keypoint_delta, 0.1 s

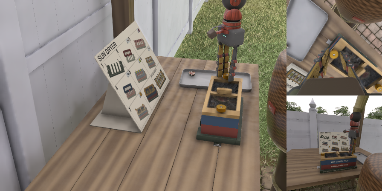R 300 546 1199, 0 100 0, 43 0 -90, 38. Camera 672, -1 47 88, 100 2 0

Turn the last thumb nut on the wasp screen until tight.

R500489500
